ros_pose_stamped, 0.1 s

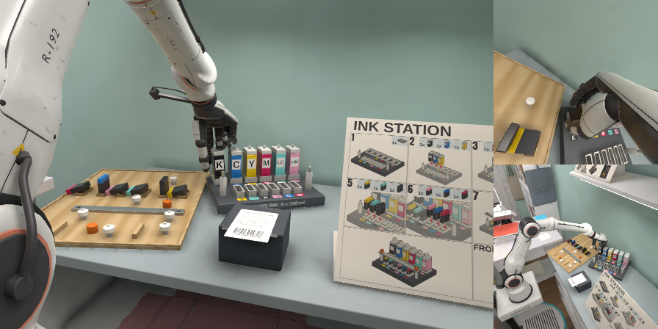R 782 69 89, 3 -2 -100, 100 2 3, 38, tips 21 37 177, 33 95 178, 9 98 178, -14 56 98, -31 56 84. Base. Camera -72 -252 347, 93 23 -28, 24 -97 2
pose: {position: {x: 0.7816, y: 0.0687, z: 0.0885}, orientation: {x: 0.702, y: 0.712, z: 0.002, w: 0.017}}
gripper: {position: 0.0382}
thumb: {thumb_x: 0.0214, thumb_y: 0.0369, thumb_z: 0.1769}
index: {index_x: 0.0333, index_y: 0.0953, index_z: 0.1779}
middle: {middle_x: 0.0091, middle_y: 0.0976, middle_z: 0.1783}
ring: {ring_x: -0.0138, ring_y: 0.0558, ring_z: 0.0976}
little: {little_x: -0.0306, little_y: 0.0558, little_z: 0.0837}
base: {forward: 0.0000, left: 0.0000, turn_left: 0.000}

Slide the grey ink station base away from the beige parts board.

pose: {position: {x: 0.7808, y: 0.0696, z: 0.0794}, orientation: {x: 0.701, y: 0.713, z: 0.000, w: 0.010}}
gripper: {position: 0.0374}
thumb: {thumb_x: 0.0214, thumb_y: 0.0372, thumb_z: 0.1764}
index: {index_x: 0.0333, index_y: 0.0963, index_z: 0.1779}
middle: {middle_x: 0.0091, middle_y: 0.0953, middle_z: 0.1780}
ring: {ring_x: -0.0141, ring_y: 0.0571, ring_z: 0.1030}
little: {little_x: -0.0305, little_y: 0.0558, little_z: 0.0838}
